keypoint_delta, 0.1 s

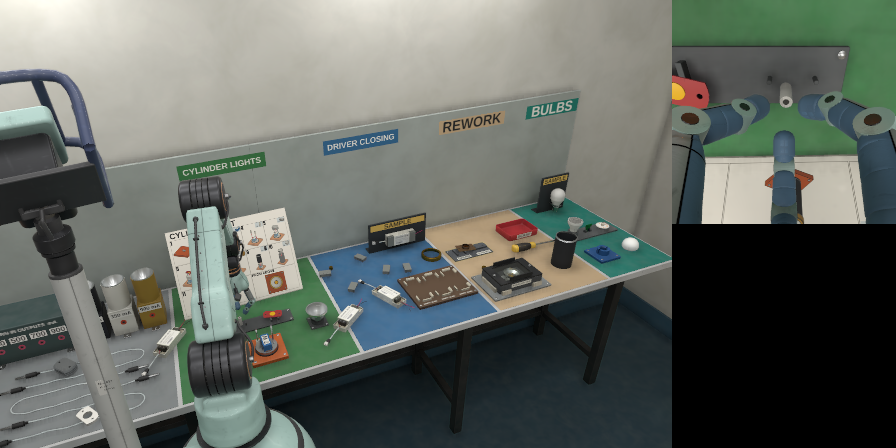R -369 1015 1253, 0 100 0, -98 0 18, 26, tips 0 -21 146, 18 10 146, -18 11 146. Base. Camera 1082, -3 49 87, 100 5 0

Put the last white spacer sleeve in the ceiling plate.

R500502500504500499495500500t500500500i500500500m500500500 B500500500
